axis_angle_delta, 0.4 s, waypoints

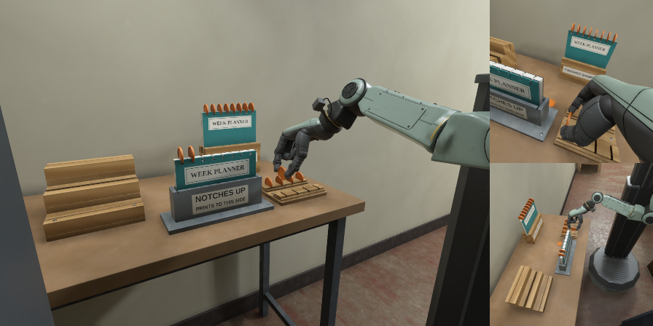R 130 -446 898, 41 -7 -91, -2 -100 7, 18, tips 20 29 148, 20 81 150, 8 53 81, -14 49 73. Base. Camera 556 127 1112, -45 -85 -27, -88 47 -1

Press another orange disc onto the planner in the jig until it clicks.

position: 4.3 -0.4 8.4; rotation: -0.88 -0.44 0.19 0.8; gripper: 0.3; thumb: 0.1 0.9 -0.2; index: 0.1 -0.9 -0.2; middle: 0.0 0.1 -0.5; ring: 0.0 0.1 -0.4
base: 0.0 0.0 0.0
